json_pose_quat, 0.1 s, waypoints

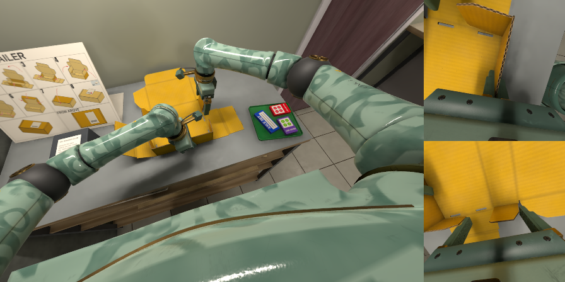R 574 -112 67, 2 11 -99, 100 1 2, 104. L 418 -26 17, 5 -31 -95, -100 -2 -5, 3. Base. Camera 137 -19 546, 45 -14 -88, -30 -96 0
{"right": {"position": [0.574, -0.112, 0.067], "rotation": [0.033, -0.702, -0.710, -0.046], "gripper": 0.104}, "left": {"position": [0.418, -0.026, 0.017], "rotation": [0.092, 0.702, -0.694, 0.130], "gripper": 0.003}, "base": [0.000, 0.000, 0.000]}

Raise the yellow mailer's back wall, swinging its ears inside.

{"right": {"position": [0.552, -0.112, 0.079], "rotation": [0.030, -0.700, -0.712, -0.049], "gripper": 0.100}, "left": {"position": [0.419, -0.026, 0.010], "rotation": [0.095, 0.703, -0.694, 0.127], "gripper": 0.000}, "base": [0.000, 0.000, 0.001]}
